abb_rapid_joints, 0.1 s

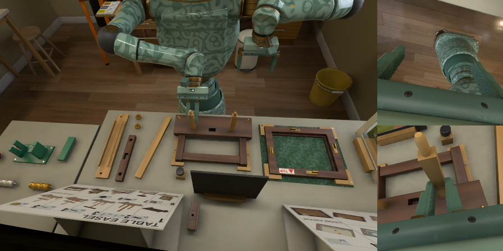R joints 107 7 -107 106 78 -98 -43, 532 25 969, 71 1 -71, 1 -100 0, 17. L joints 121 67 -94 139 146 -115 111, 328 252 1044, 0 0 -100, 0 -100 0, 110. Torso joints 292. Base. Camera 991 116 1584, -57 -13 -81, -12 99 -8
T_ROB_R: MoveAbsJ [106.5,7.1,-107.4,105.7,77.5,-98.4,-42.7], vmax, fine, tool0;
T_ROB_R: g_MoveTo 16.8;
T_ROB_L: MoveAbsJ [120.8,67.1,-94.0,139.5,145.8,-114.9,110.9], vmax, fine, tool0;
T_ROB_L: g_MoveTo 110.0;
Set_torso [292.4];
Set_base [0.0,0.0,0.0];

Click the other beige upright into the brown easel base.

T_ROB_R: MoveAbsJ [106.6,7.1,-107.3,105.8,77.7,-98.5,-42.6], vmax, fine, tool0;
T_ROB_R: g_MoveTo 33.9;
T_ROB_L: MoveAbsJ [120.7,67.1,-94.0,139.5,145.7,-114.8,110.9], vmax, fine, tool0;
Set_base [0.1,0.1,0.0];
